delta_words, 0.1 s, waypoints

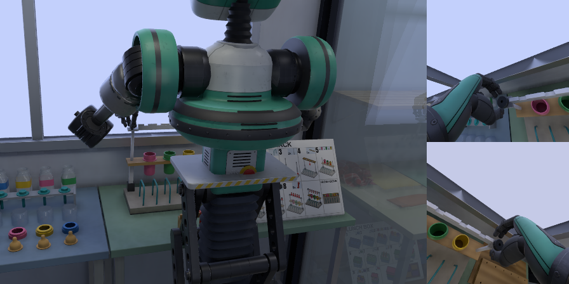R -4 433 1599, 2 100 0, -28 0 96, 32, tips 14 24 124, 24 69 125, 6 74 125, -10 41 60, -22 39 55. L -287 434 1501, 2 100 0, 64 -1 -77, 29, tips 10 -25 123, 23 -70 125, 6 -69 124, -9 -40 62, -22 -40 56. Base. Camera 724, 2 31 95, 100 -6 0

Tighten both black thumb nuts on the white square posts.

R right 1 away 1 ccw 30 open 3t500499500i500503500m500500500r500500502l501499503 L right 1 tipnear 1 ccw 31 open 9t507507501i501499501m500498501r499500503l500501503 B500500500
